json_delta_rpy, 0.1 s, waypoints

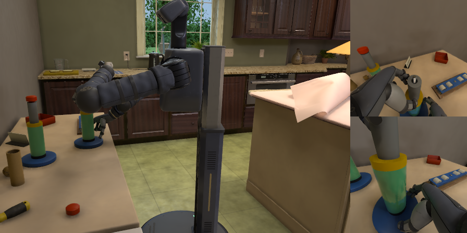R 488 -121 42, 30 49 -82, 89 -46 5, 72, tips 15 3 125, 24 90 125, 6 90 125, -9 40 66, -21 39 59. L 505 -75 233, 12 -53 -84, -98 -22 -1, 46, tips 15 -16 124, 24 -77 126, 7 -77 126, -10 -40 65, -22 -39 59. Base. Camera 109 1299 546, -4 -96 -27, -100 3 2

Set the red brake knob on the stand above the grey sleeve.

{"right": {"position": {"x": -0.5, "y": 0.5, "z": 0.2}, "grip": 0.75, "thumb": {"thumb_x": 0.1, "thumb_y": 0.1, "thumb_z": 0.0}, "index": {"index_x": 0.0, "index_y": 0.2, "index_z": 0.0}, "middle": {"middle_x": 0.0, "middle_y": 0.6, "middle_z": 0.0}, "little": {"little_x": -0.6, "little_y": 0.1, "little_z": -0.4}}, "left": {"position": {"x": -5.1, "y": 71.4, "z": 33.5}, "rotation": {"roll": -0.6, "pitch": 0.5, "yaw": 0.0}, "grip": 0.49, "thumb": {"thumb_x": 0.1, "thumb_y": -0.1, "thumb_z": 0.0}, "index": {"index_x": -0.3, "index_y": 0.4, "index_z": 0.0}, "middle": {"middle_x": 0.0, "middle_y": -0.1, "middle_z": 0.0}, "ring": {"ring_x": 0.0, "ring_y": 0.3, "ring_z": 0.3}, "little": {"little_x": 0.2, "little_y": 0.6, "little_z": 0.7}}}
